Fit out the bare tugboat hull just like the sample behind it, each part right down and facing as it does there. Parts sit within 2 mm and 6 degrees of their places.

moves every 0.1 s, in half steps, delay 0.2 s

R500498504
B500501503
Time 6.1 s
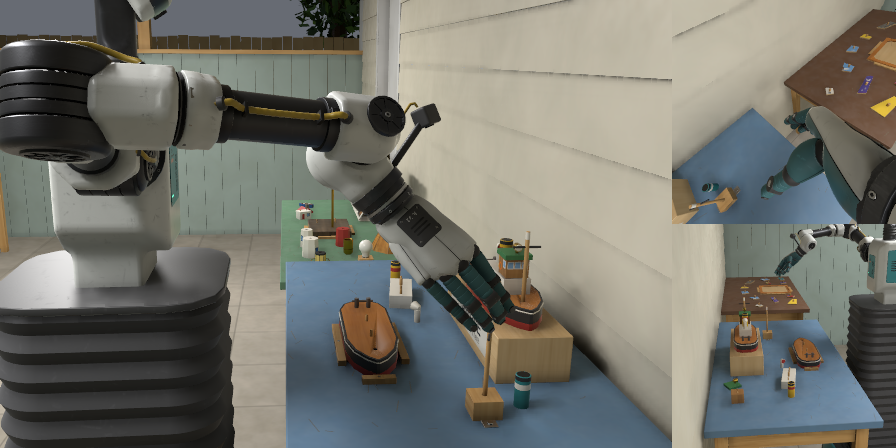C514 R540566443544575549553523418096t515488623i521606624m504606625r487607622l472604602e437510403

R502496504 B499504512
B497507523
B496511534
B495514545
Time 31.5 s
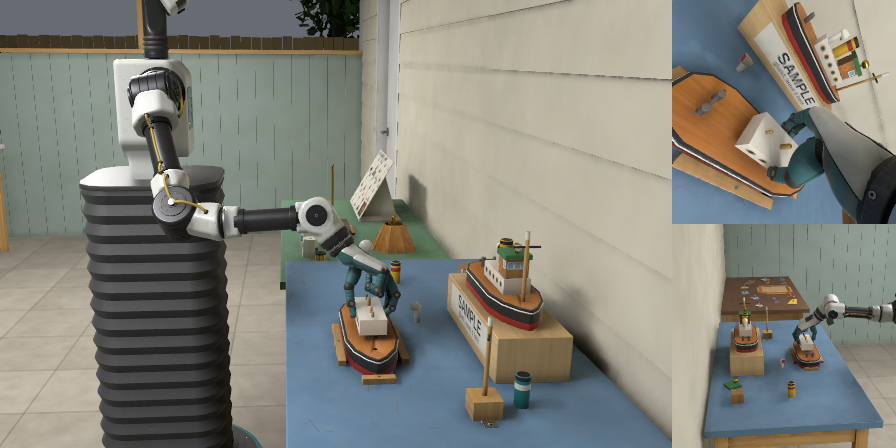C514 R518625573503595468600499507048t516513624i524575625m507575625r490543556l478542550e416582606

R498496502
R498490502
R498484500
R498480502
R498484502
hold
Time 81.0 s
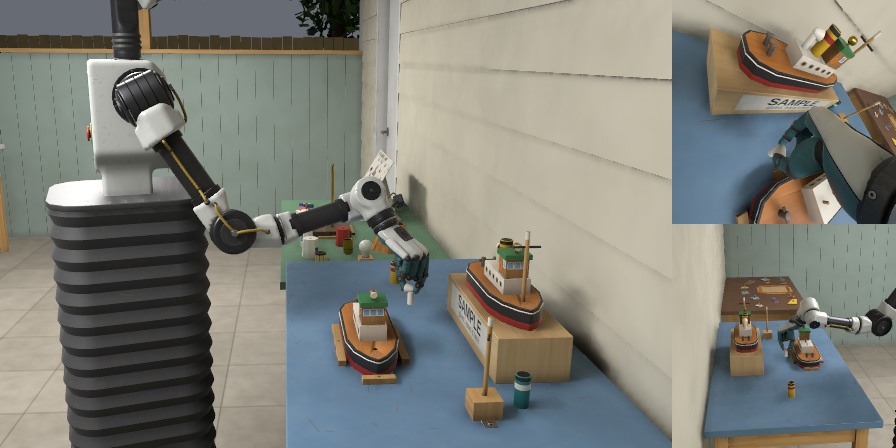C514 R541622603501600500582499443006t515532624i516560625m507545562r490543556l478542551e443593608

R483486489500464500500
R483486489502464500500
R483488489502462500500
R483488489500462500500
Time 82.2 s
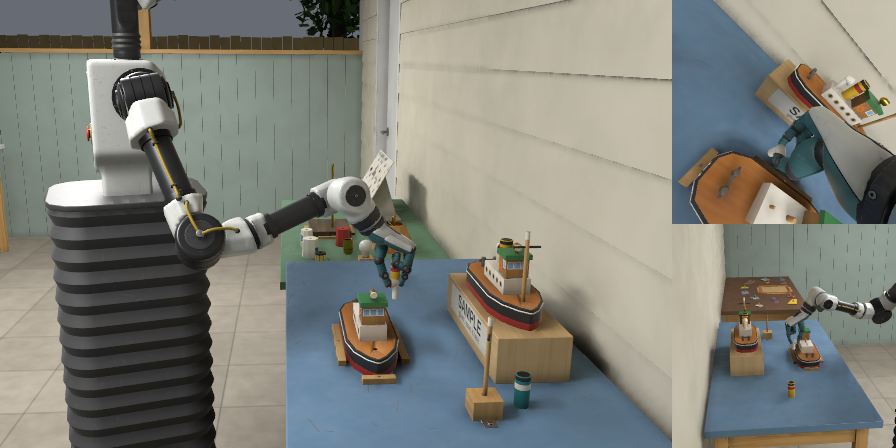C514 R532617596501600500597499523006t515532624i516560625m507545562r489543556l478542550e432588573

R483488489500462500500
R483486489502462500500
R485488491502462500500
R485488491500462500500
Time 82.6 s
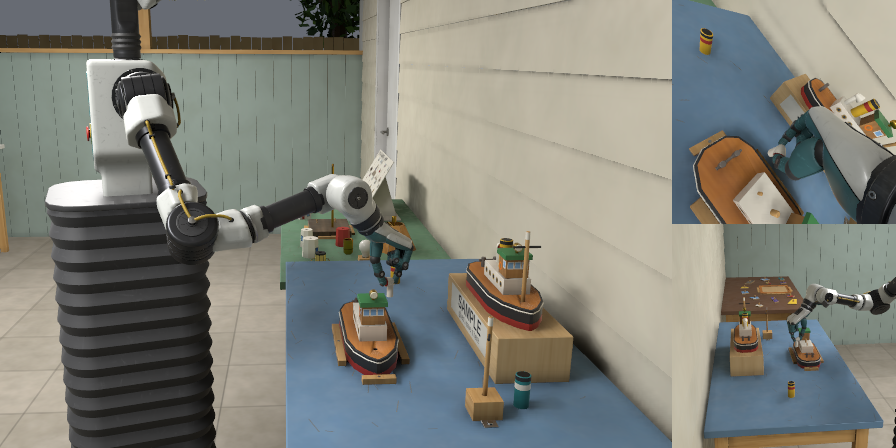C514 R529615594501600500589499546006t515532624i516560625m507545562r489543556l478542550e431581561

R485488489500462500500
R485488489500464500500t503514496
R483488491502462500500
R483486491502462500500
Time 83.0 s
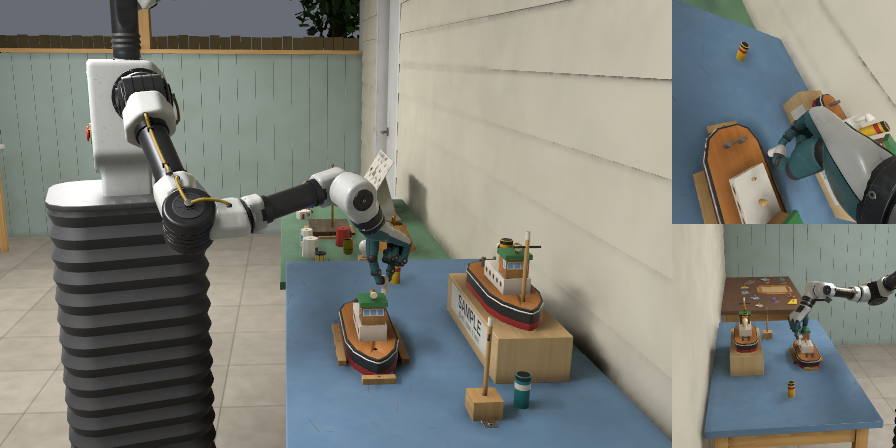C514 R526613591502600501570498571006t515532624i516560625m507545562r489543556l478542550e432572553

R485486489500462500500
R485488491500462500500
R485488491500462500500
R483488491500464502500
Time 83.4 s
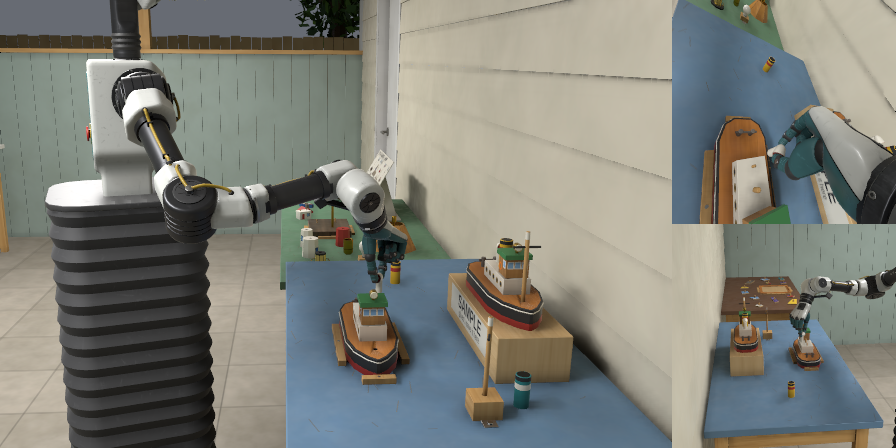C514 R523611589502600502551498586006t517532624i516560625m507545562r489543556l478542550e434567550

R483488491500462500500
R483488491500462500500
R485490489498462500500
R485492491498464500500
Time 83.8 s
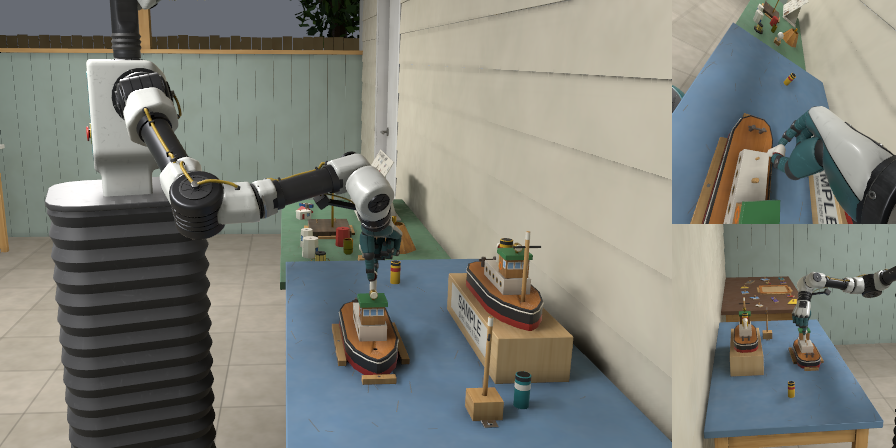C514 R520609587501600502526498597006t517532624i516560625m507545562r489543556l478542550e438565551

R488508495500472502500
R490522497500480502500
R494518499t500514496
hold
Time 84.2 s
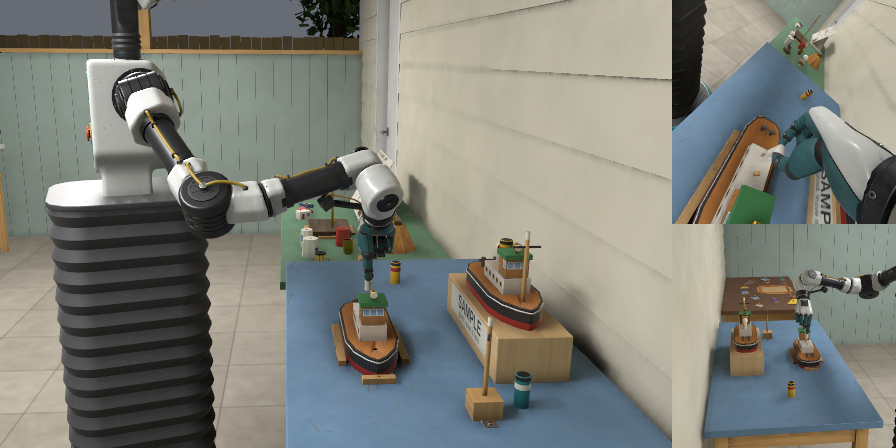C514 R517609584501600502497498600006t517532624i516560625m507545562r489543556l478542550e442566554

hold
hold
R496502504500500498500
R496508504500500496500
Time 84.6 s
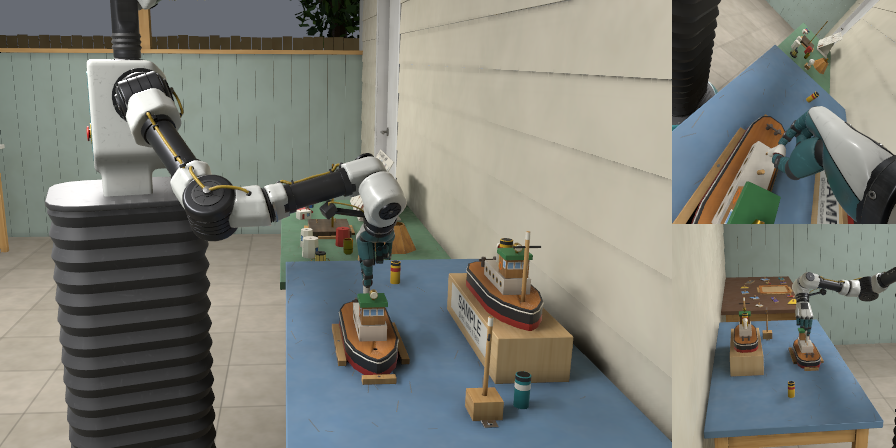C514 R516611584500600502493498600006t516532624i516560625m507545562r489543556l478542550e442568556

R498508504
R498506502
R498506502
R498506502
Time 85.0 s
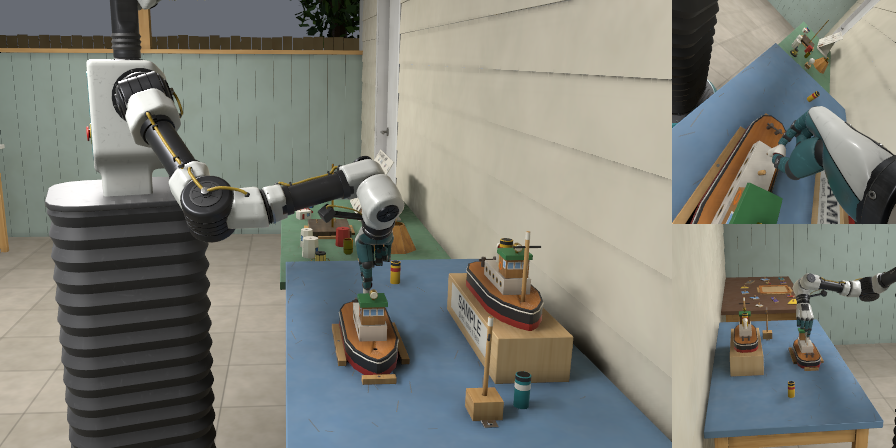C514 R516613584502600502493498600006t516532624i516560625m507545562r489543556l478542550e441568556

R498504502
hold
hold
hold
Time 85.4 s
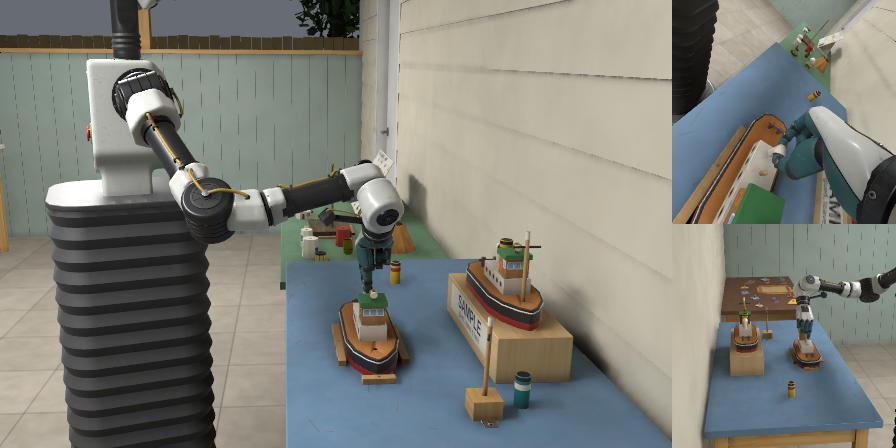C514 R516615585502600502493498600006t516532624i516560625m507545562r489543556l478542550e441569556

R496500502
R498506502
R498508502
R498506500t501511497i501489497
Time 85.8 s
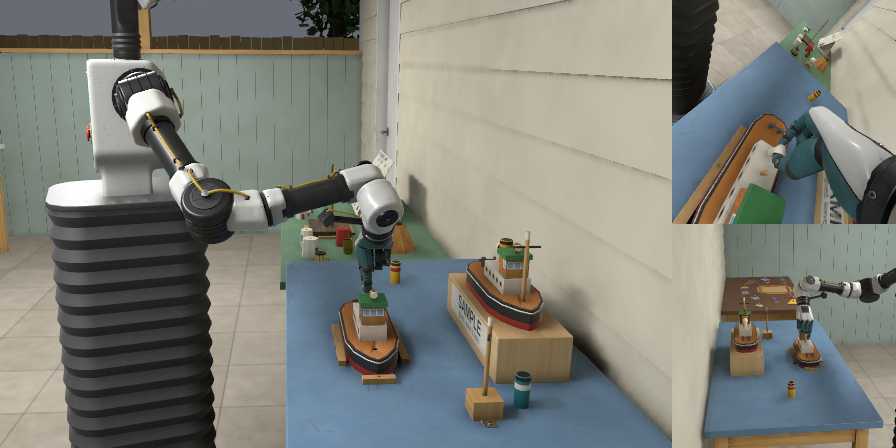C514 R516615585502600502493498600006t516532624i516560625m507545562r489543556l478542550e441569556

Rt500504499i500496499
R498500502t500499500i500501500
Rt500497500i500503500
Rt500495500i500505500
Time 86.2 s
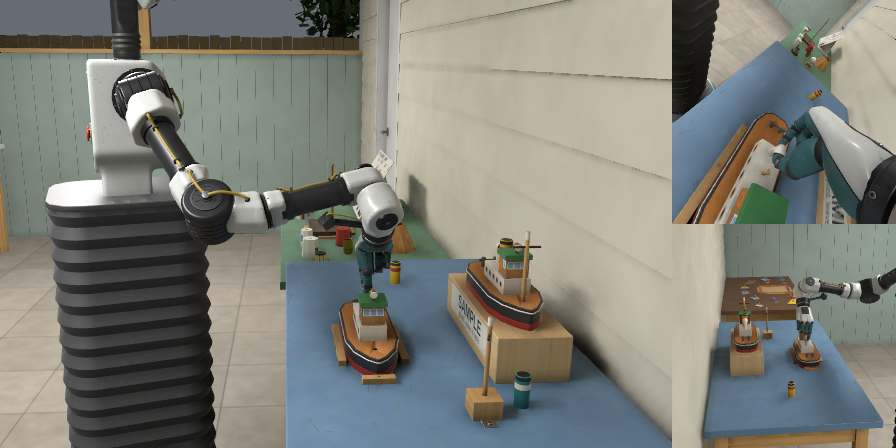C514 R516617584502600502493498600007t515531624i515561626m507545562r489543556l478542550e441570557

Rt500491500i500509500m500499505r500498504l500499504
Rt500494500i500507500m500499504l500499503
Rt500497500m500499509r500498507l501498506
Rm500499507r500499504l501499502
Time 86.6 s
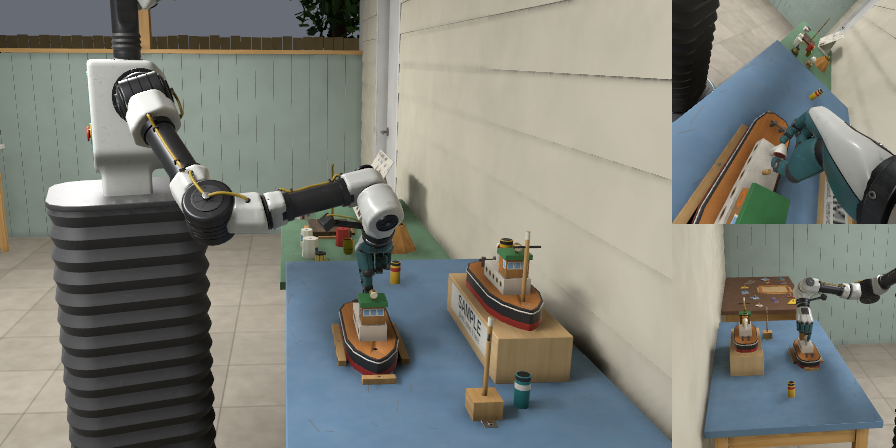C514 R516617584502600502493498600017t515524624i515568626m507544565r490542557l478541552e441570557

Rm500500506
Rr500500502l500500502
Rm500500502l500500502
Rr500500502
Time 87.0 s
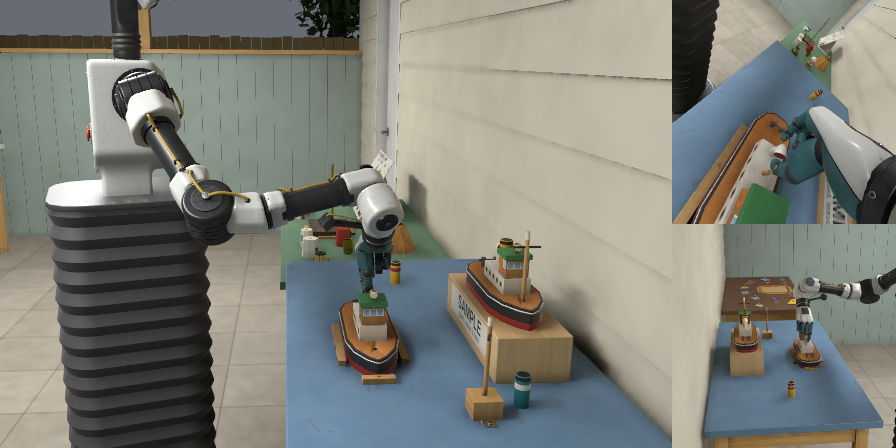C514 R516617585502600502493498600019t515523624i516571626m507543573r490541562l478540556e441570557

Rr500500502l501500502
hold
R498492500
R498472502r500499501l500500501
R496452502
R496442500
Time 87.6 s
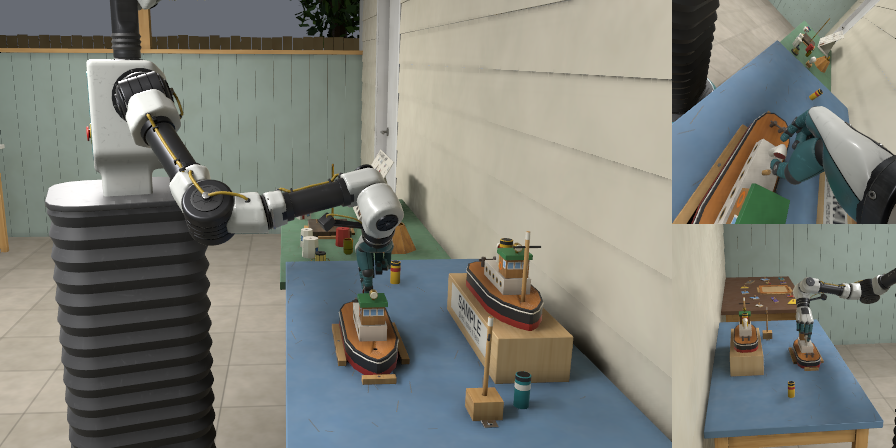C514 R516617584502600502493498600019t515523624i516571626m507543574r490541565l479539559e441570557

R496446502
R498464502500502500500
hold
R498496502500500500500
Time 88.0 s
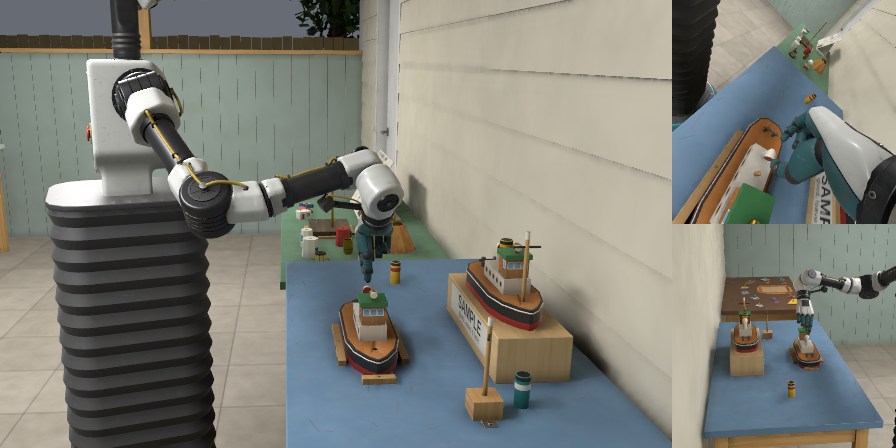C514 R516607585502600502493498600019t515523624i516571626m507543574r490540566l478539560e442565553

hold
hold
R498498502t500496501i500505501m499500504
Rt500486502i502516502m499505522
Rt500474501i505527500m498528543
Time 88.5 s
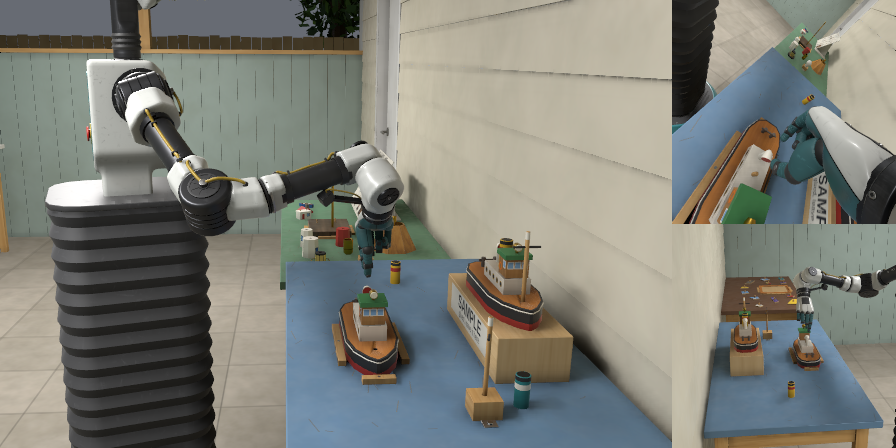C514 R516605585502600502493498600019t515523624i516571626m507543574r490540566l478539560e441564553

Rt500471498i506527498m499551545
Rt500477497i506518498m500557529
Ri504510498m502536509
Rm502519500
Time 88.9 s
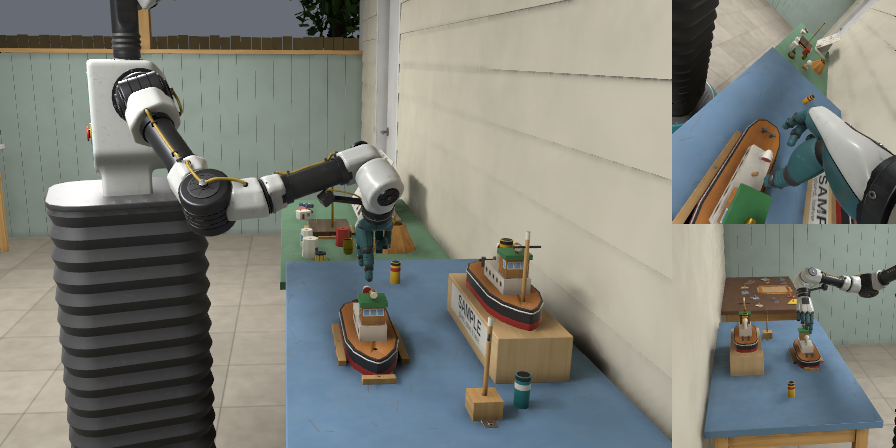C514 R516605584502600502493498600065t515501626i520596626m504565616r490540566l478539560e442564553

hold
hold
R504498526500496496500t500501500i500499500m500499500
R513502553501492492500t500505502i500497501m500495501r500500499l501500499
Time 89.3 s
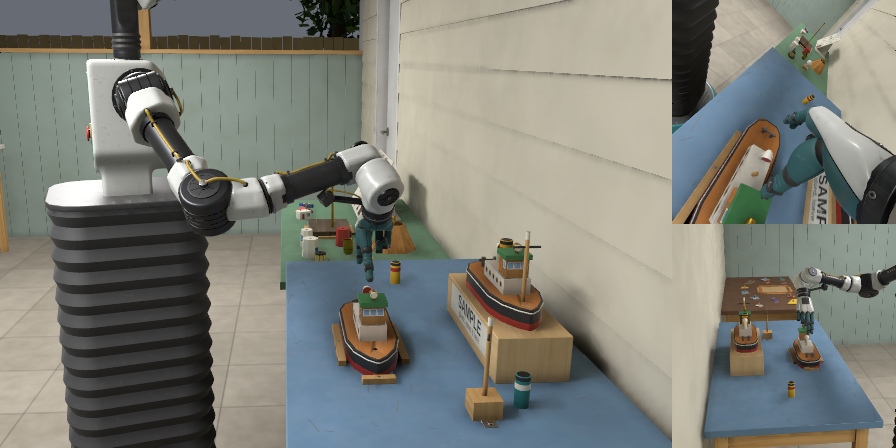C514 R516605585502600502493498600096t515488623i524605624m506606625r490540566l478539560e442564553

R519506575501488488500t500504501i500496501m500495500r501500500l501500500
R519508581501486488500t500508502i500496501m500498500
R520508587501486488500t500511502i500495501m500497500r500501498l500500499
R520510587501486486500t500506500i500496500m500495500r499500500l500500501
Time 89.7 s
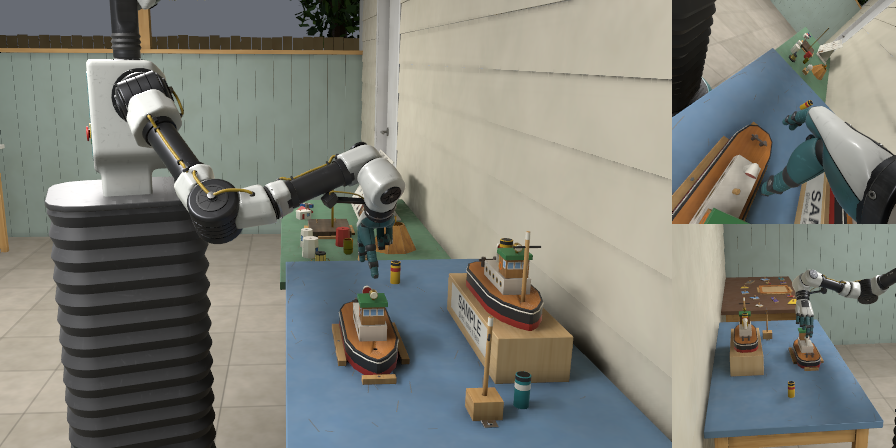C514 R519607594507600503488498599096t515491624i523603625m506602626r490540566l479539559e444570559

R519510585501486486500i500496499
R519510585503486486500t500500499m500495500r500500501l500500501
R519510585503486488500t500502500i500496500m500495500
R519510585501486488500t500503500i500499500m500498500
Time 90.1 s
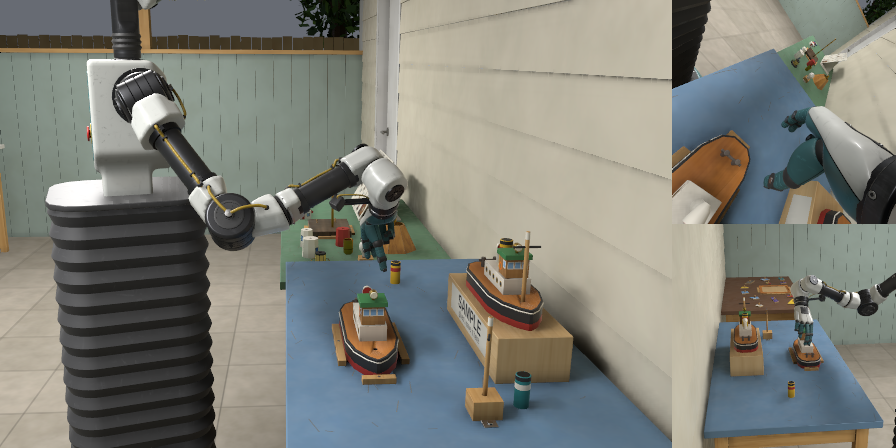C514 R524609614517598506476498597082t515499625i523596625m506597625r490540566l479539560e448579575

R521508584503486486500t500508501i500496501m500497500r500500499l500500498
R519508585503486486500t500504500i500495500m500495500r500500501l500499500
R519510585505486488500t500503500r500500501
R519508585505486488500t500501499i500491500m500495500r500500501l500500501
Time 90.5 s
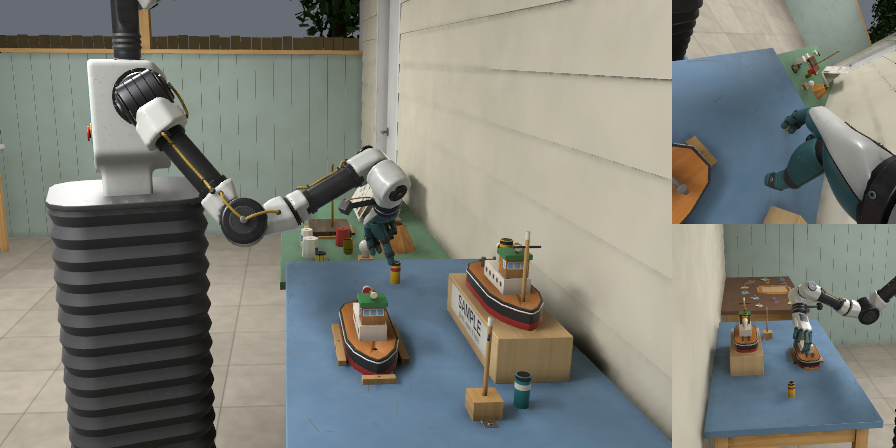C514 R529612632525596510466499594074t515504625i523593626m506593625r490540565l479539559e452584593

R519508585505486488500t500502500i500496500m500495500
R519508585505486488500t500508500i500496500m500495500
R519510583505486488500t500504500i500496500m500495500
R519510583505488486500t500509500m500495500
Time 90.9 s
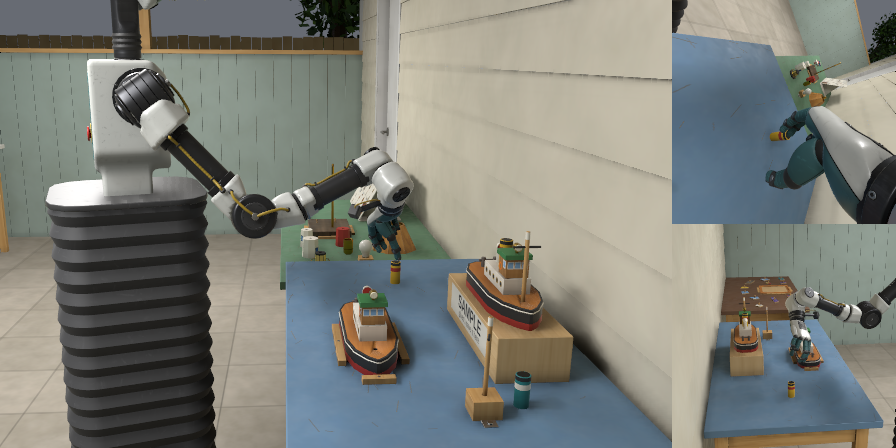C514 R533615650532593517456499590064t515506625i523585626m506586625r490540566l478539560e455584609

R519510585505486486500t500503500i500496500m500495500
R517510579505486488500t500503500i500495500m500495500
R513518559505490492500t500503500i500495500m500495500
R507528536503494494500
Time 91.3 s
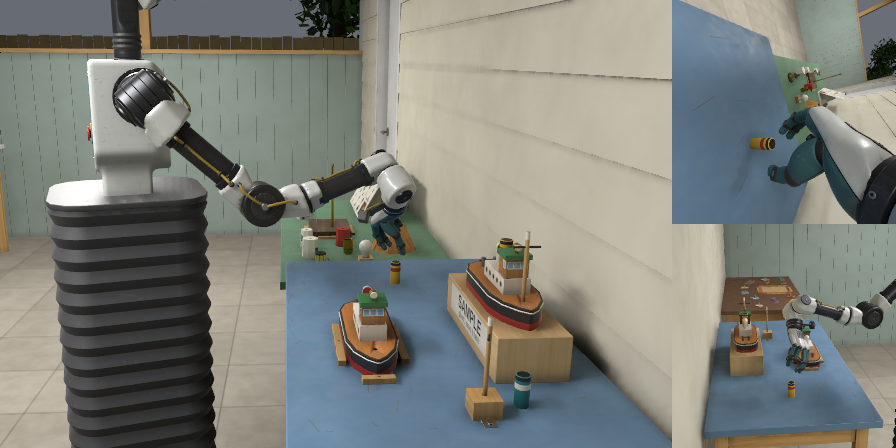C514 R538617666538590523449500586052t515514625i523581626m506581625r490540566l478539560e458580623

R501518516t500501500i500499500m500499500
R498504504500500498500t500506499i500496499m500497499r500500498l501500499
Rt500502500i500498500m500499500r500500499l501500500
Rt500507499i500496499m500496499r500500498l501500499
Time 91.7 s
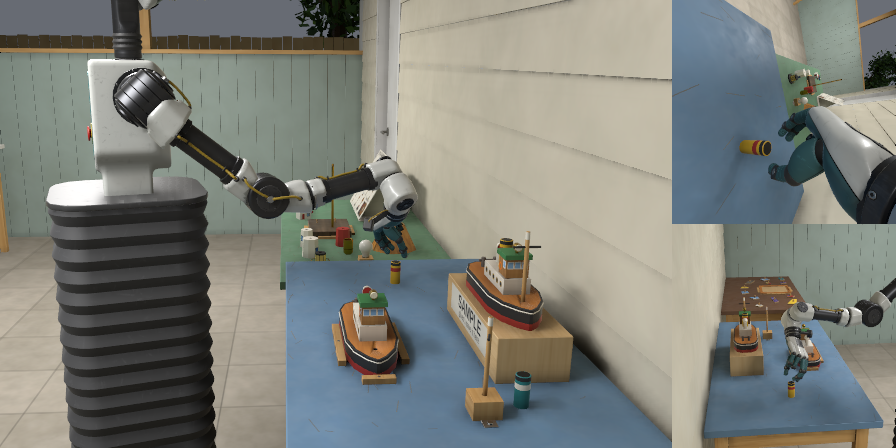C514 R540622675540588527444500583045t515516625i523577626m506576625r490540566l478539560e460576628

R496500502t500499500i501501500m500501500r500500501l500500501
R494516503
R494534501500500502500m500502501
R494538501
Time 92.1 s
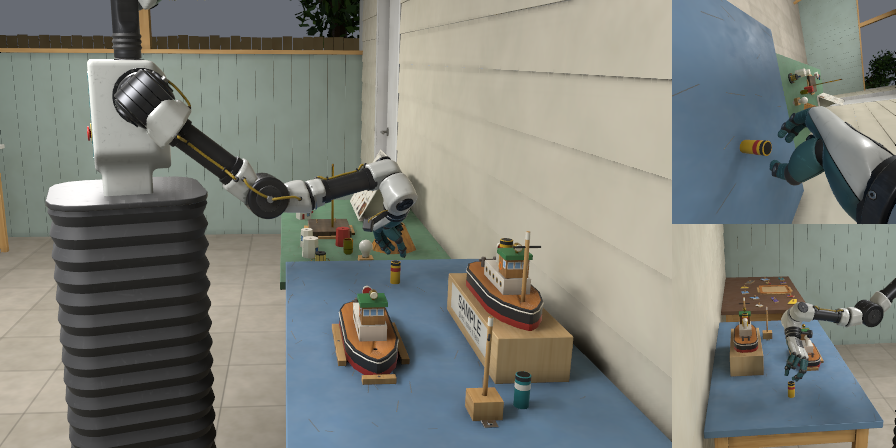C514 R540623675541587527444500583038t515521624i524574625m506574625r490540566l479539559e459576628

R496532500
R496524500t500505499i499498500m500498499r500500499l500500499
R496516500t500502500i500498500m500497500r500500499
R498506502t500504500m500498499
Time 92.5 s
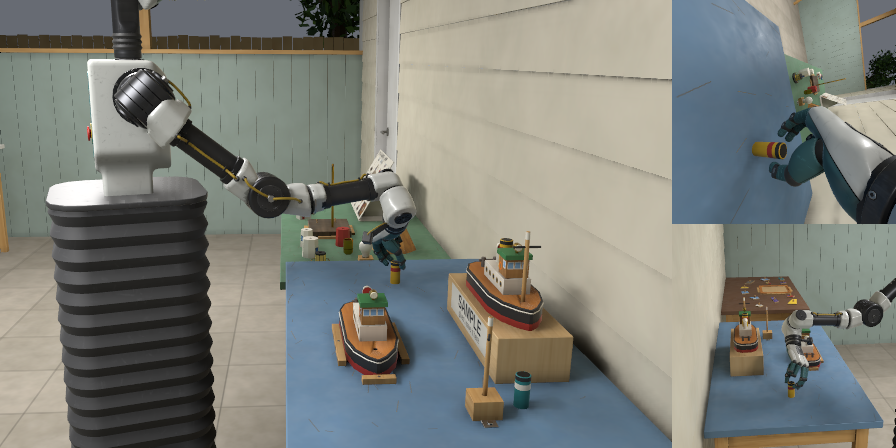C514 R539631675539588527444500583042t515518624i524575625m506576626r490540566l479539560e460576629

R498500502t500499500i500501500m500501500
Rt500503500i500499500m500499500
Ri500496500m500496500r500500501
Rt500510500i500489500m500489500
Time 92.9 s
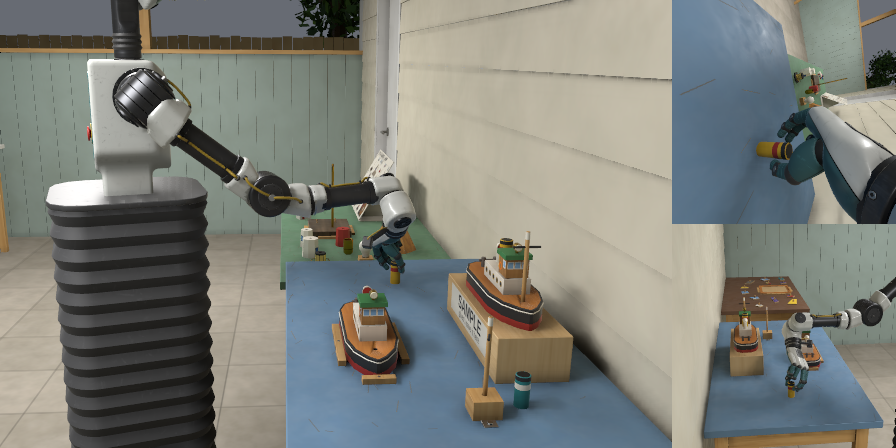C514 R539633675540588527444500583037t515521624i524574625m506574625r490540565l478539559e460575629

Rt500510500i500489500m500489500
Rt500510500i500489500m500489500
Rt500499500i500501500m500501500
Rt500504498i499500499m500501499r500500499
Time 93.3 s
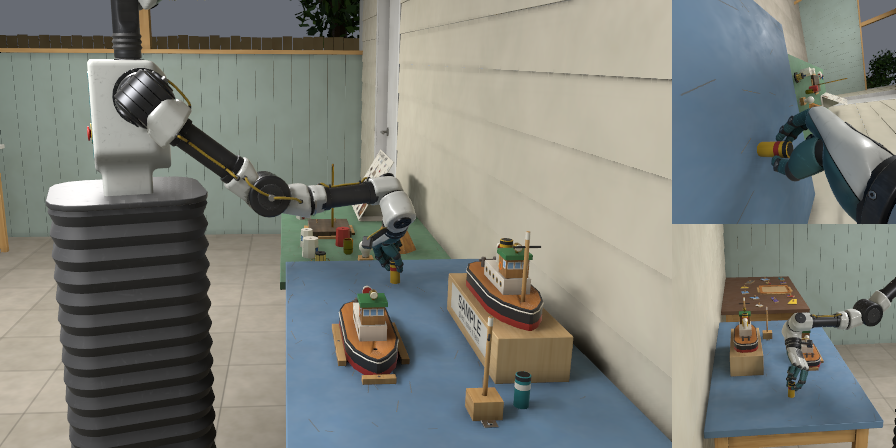C514 R539633675540588527444500583021t515529624i524565625m506565625r490540566l478539559e460576629

Rt501509497i499499499m500499498r500500497l501500497
Rt501510497i499496499m500496498
R498492500t501509498i499494499m500494499r500500497
R498478500m500494498r500500497l501501498
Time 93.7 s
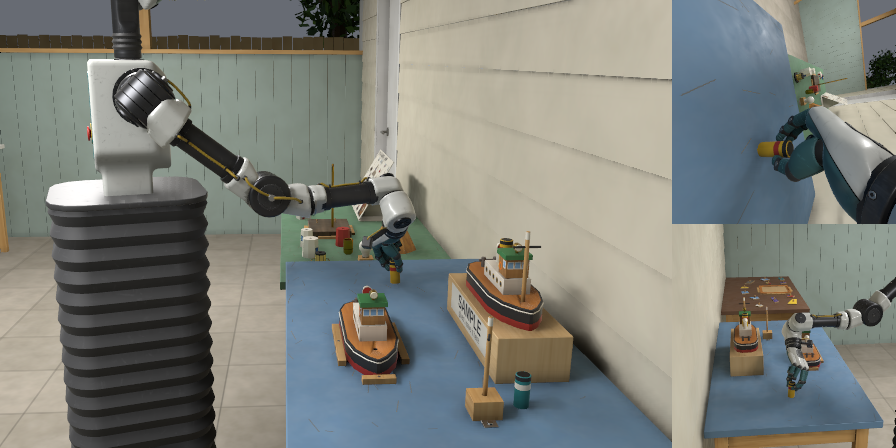C514 R539633675540588527444500583021t515530624i524565625m506565625r490540565l479539558e460576629

R496462500r500500497l501501498
R496454502t501510497r500500497l500500498
R498458502m500496499r500500497l500500498
R498474500
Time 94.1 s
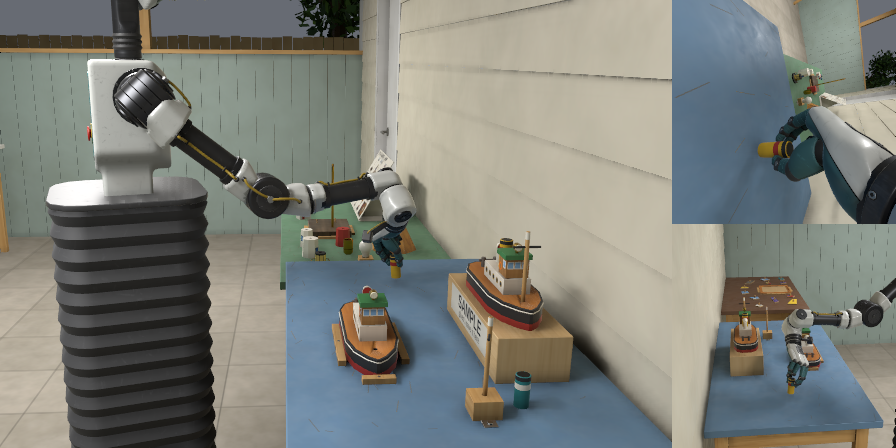C514 R539628675540588527444500583020t515529624i524564625m506564625r490540561l479540555e459576629

Rt501510498r500501497l500501498
hold
hold
R492490481500512500500r499501499l500501499
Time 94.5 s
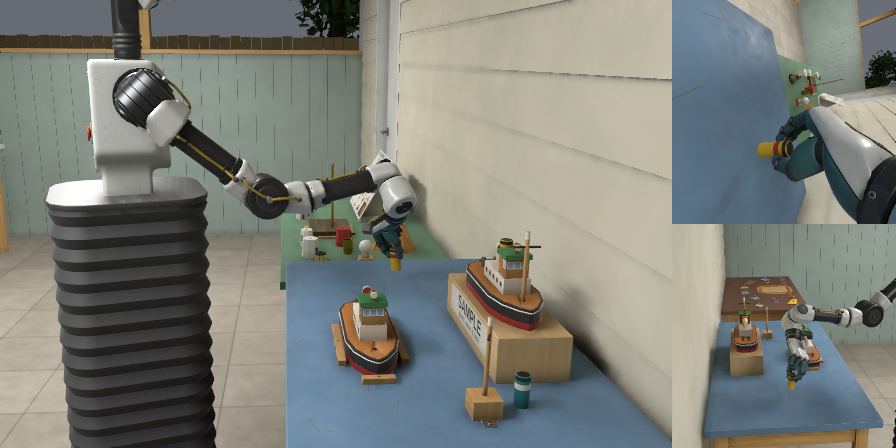C514 R539624675540588527444500583020t515530624i524564625m506564625r490540559l479540553e459577628

R486482459500526500500
R479478446502536500500
R479476444502538500500r500501499
R479478442500538502500
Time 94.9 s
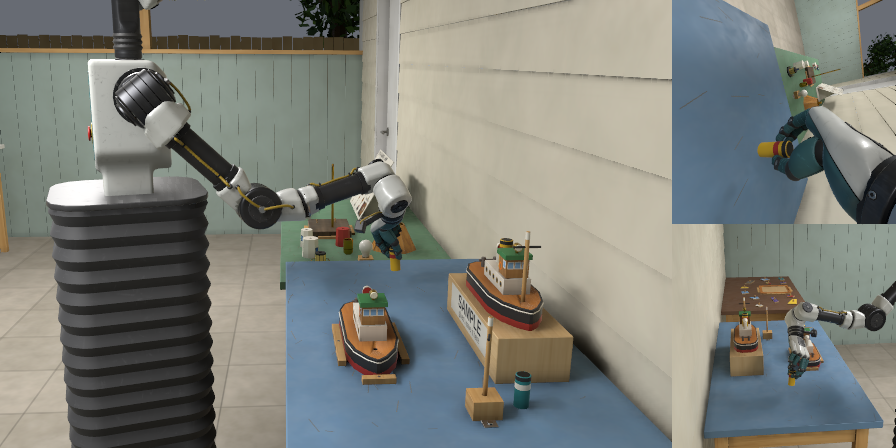C514 R538622669542588522455500589020t515530624i524564625m506564625r490541557l478541552e455582625

R483478441500538502500
R483478443502538502500
R483478443502538502500
R483478441500538500500
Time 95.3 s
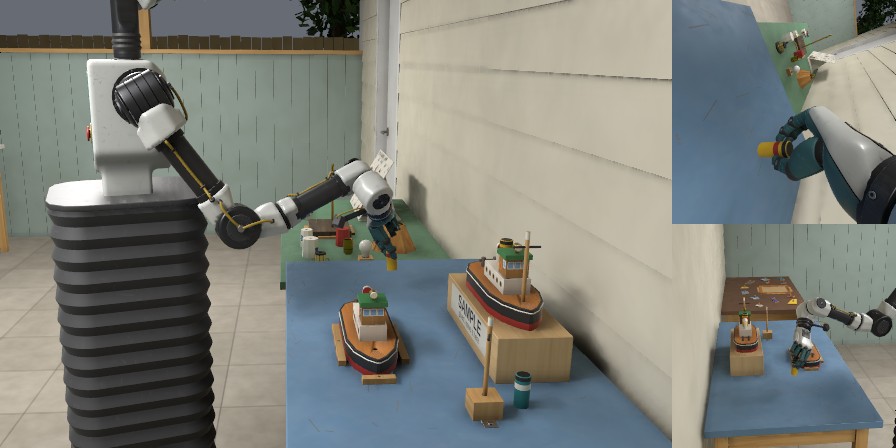C514 R535618655546588510481498598020t515530624i524564625m506564625r490542556l478542551e445591615

R483478441500538500500
R481478441500540500500
R483478441500540502500
R483478441500538502500
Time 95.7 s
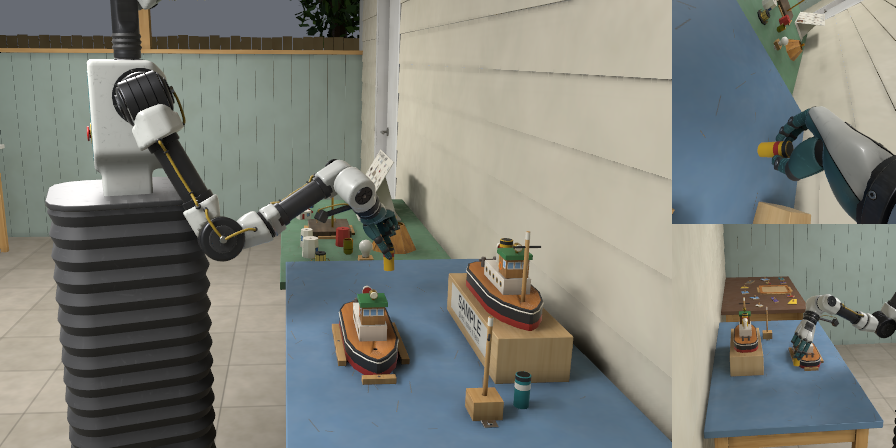C514 R532614642547588498509497600020t515530624i524564625m506564625r490542556l478541551e437596606

R483478441500538500500
R483478441500538500500
R483478441500538502500
R485478441500538500500
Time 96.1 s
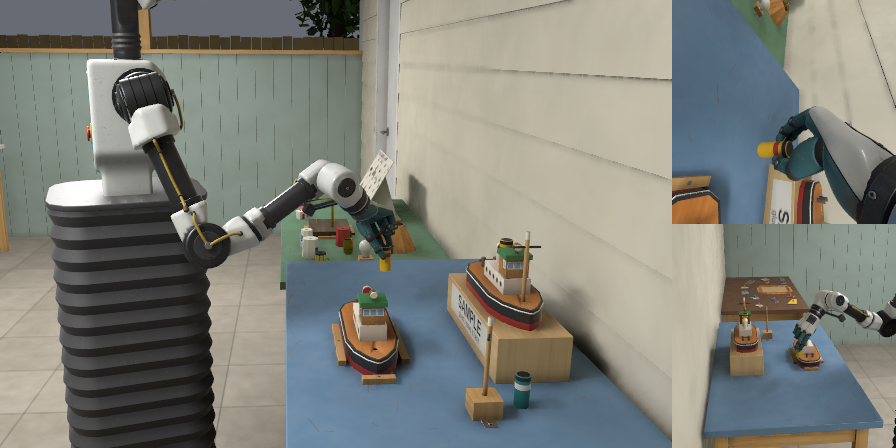C514 R528610629543589486537497593020t515530624i524564625m506564625r490542556l478541551e431598597

R485478441500540500500
R485478441502540500500
R485478443500538500500
R485478441500538500500
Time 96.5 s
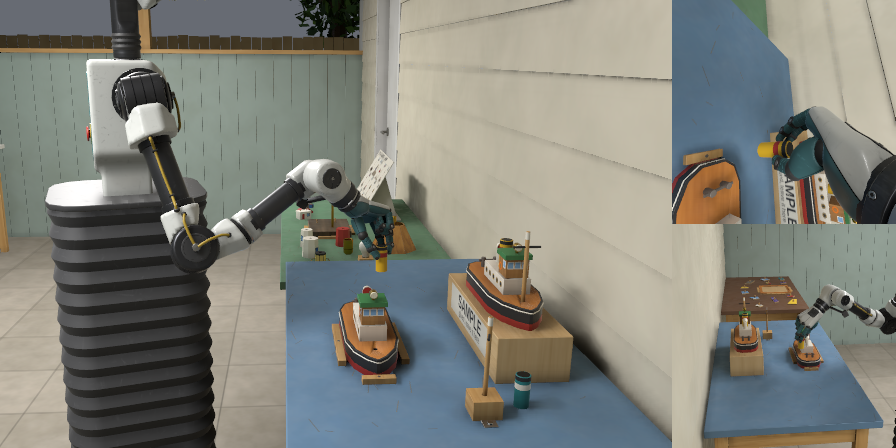C514 R525606615537589475562496578020t515530624i524564625m506564625r490542556l478541551e427597588

R485478441500538500500
R485478441500540500500
R485478443500540500500
R485478441500538500500
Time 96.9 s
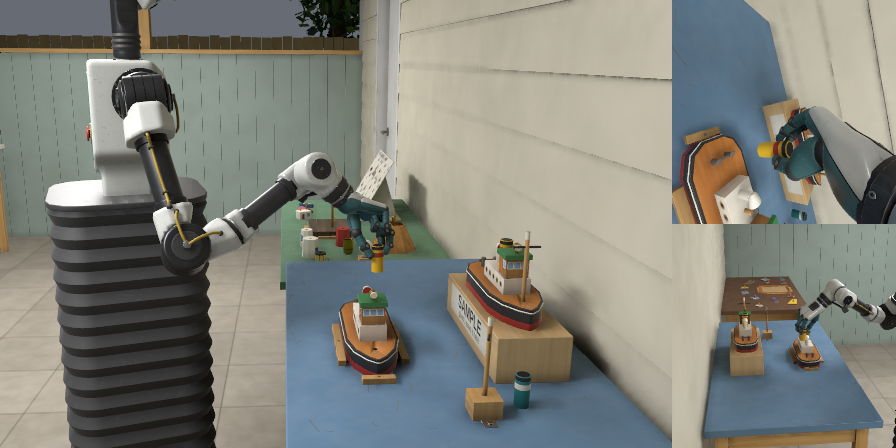C514 R522602602529590467581495558020t515530624i524564625m506564625r490542556l478542551e424595579

R485478441500538500500
R487482439500538500500
R487492443502538500500
R487516447502536500500
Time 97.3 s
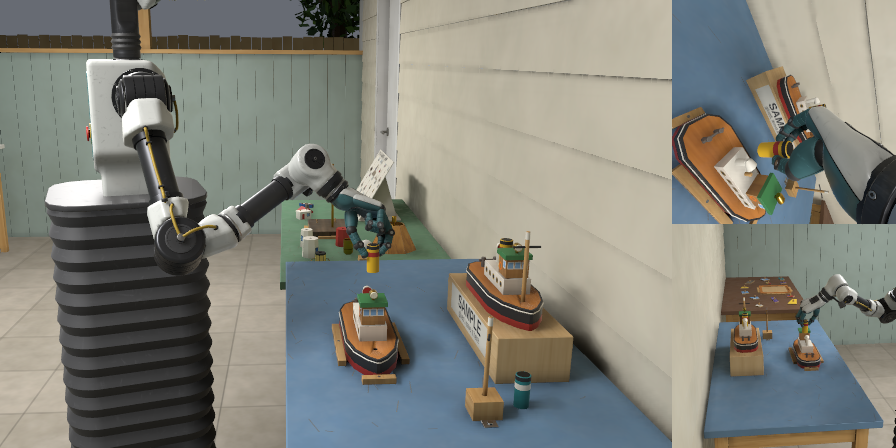C514 R519598590520590461593495536020t515530624i524564625m506564625r490542556l478542551e423590569

R488538455500530500500
R492548473498518500500
R495548490
R498530500500502500500
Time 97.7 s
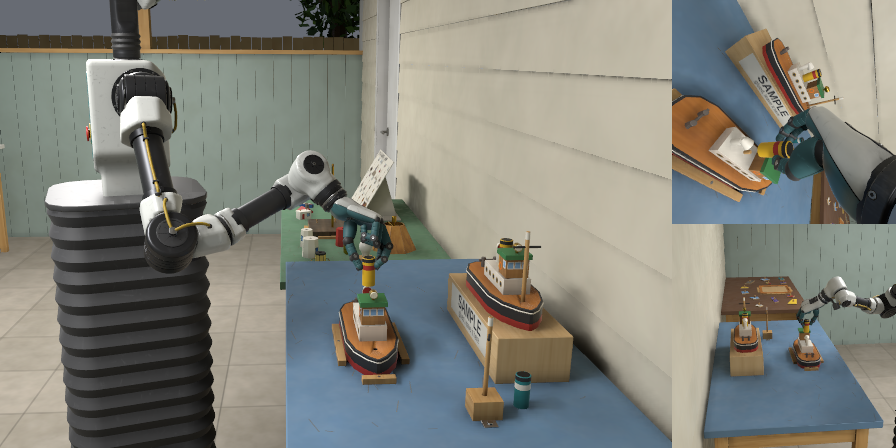C514 R516603577509591459599494510020t515530624i524564625m506564625r490542556l478542551e421586562

R500510504
hold
hold
hold
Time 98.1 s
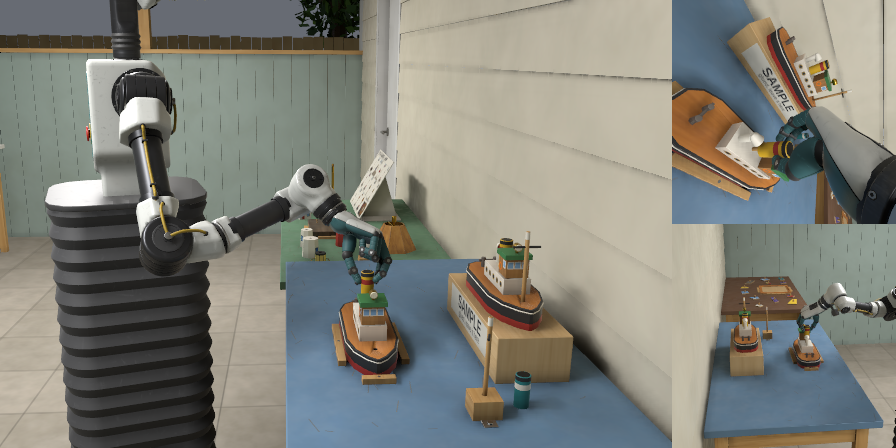C514 R516609577508591459600495508020t515530624i524564625m506564625r490542556l478542551e418589565

hold
R500496502
R502496502
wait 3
R500504504
R500510504500502502500
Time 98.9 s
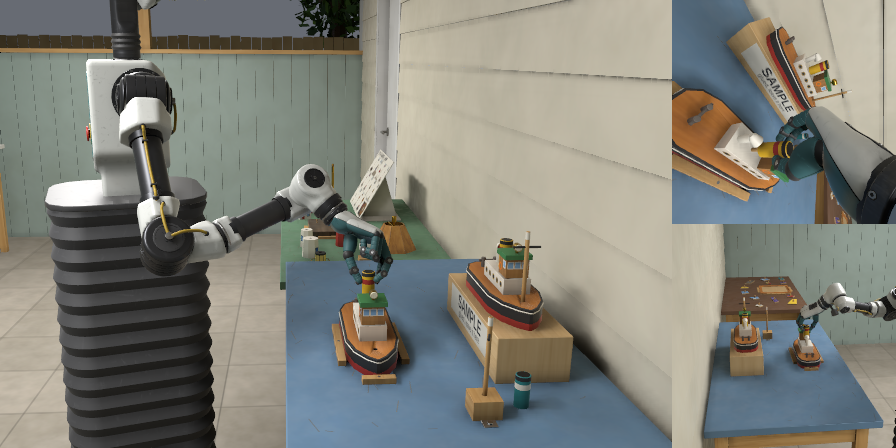C514 R517609577508591458600495508020t515530624i524564625m506564625r490542556l478542551e418589565

R500510504
R500508504
R500506502
R500506502
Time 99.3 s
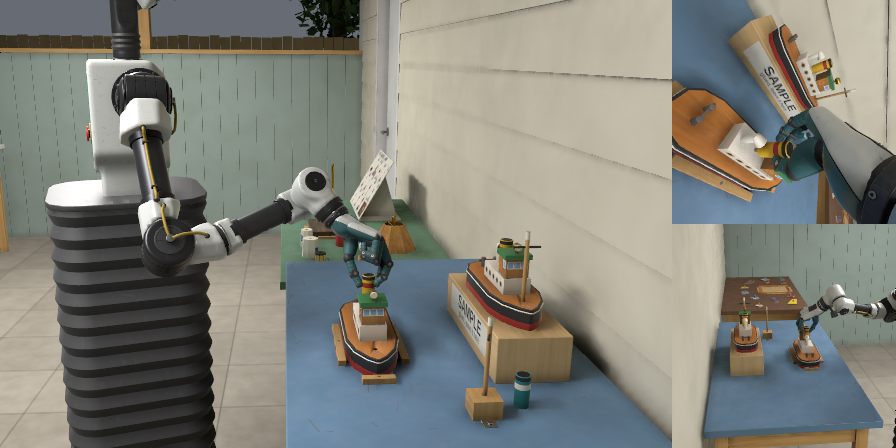C514 R517611577507591459600495507020t515530624i524564625m506564625r490542556l478542551e418590567

R498506502
hold
hold
hold
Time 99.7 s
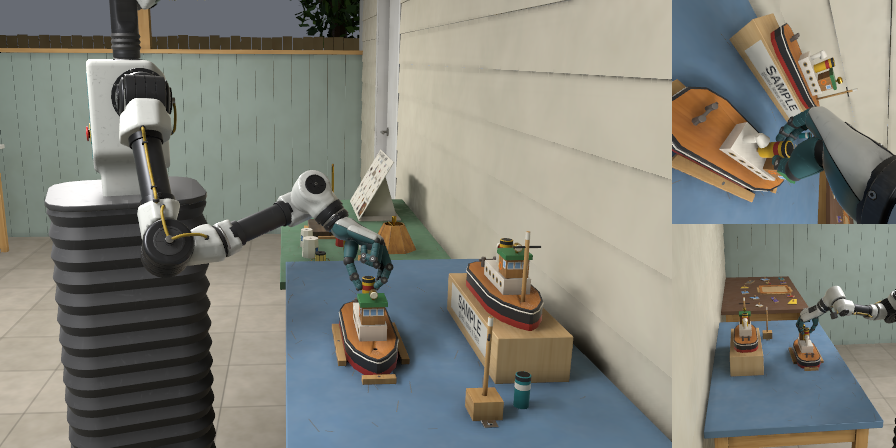C514 R517612577507591458600495507020t515530624i524564625m506564625r490542556l478542551e418591568

R498502502
R500506502
R500510502
R500508502
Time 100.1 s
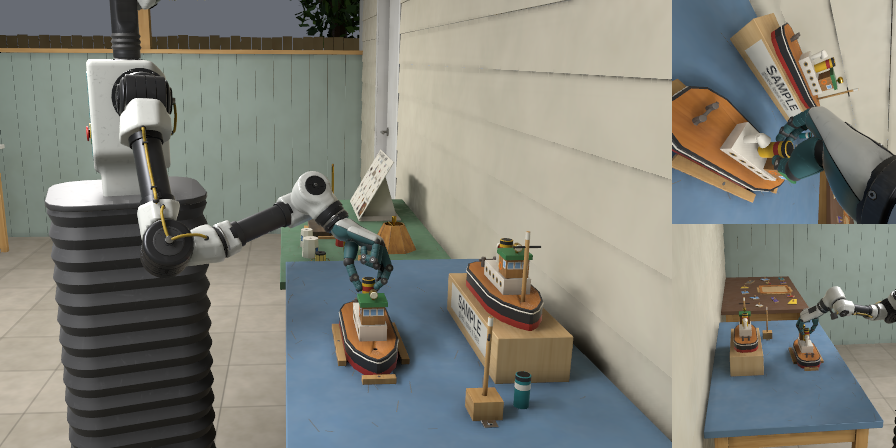C514 R517613577507591459600495507020t515530624i524564625m506564625r490542556l478542551e417591568

R498508502
R498508502t500507498i500496499r500501500
Rt500502500i500499500m500499500
Rt500499500i500501500m500501500r500499500
